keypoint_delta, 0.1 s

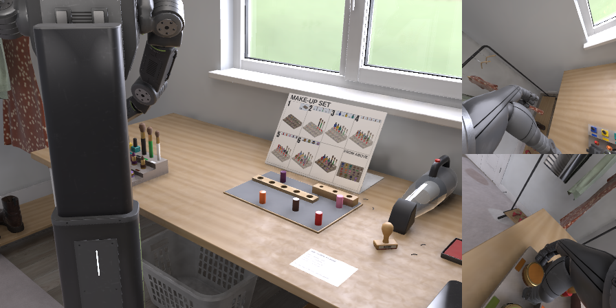R -522 717 1795, 0 100 0, -76 0 65, 50, tips 13 8 105, 20 70 105, 5 70 105, -8 33 56, -18 32 50. L -489 160 1830, 0 100 0, 13 0 -99, 81, tips 13 10 103, 18 -89 104, 3 -90 105, -11 -90 102, -24 -88 86. Base. Camera 1511, 0 36 93, 100 0 0

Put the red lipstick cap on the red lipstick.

R500501499502499497496499503t500500500i500501501m500500500r500500500l500500500 L500500500
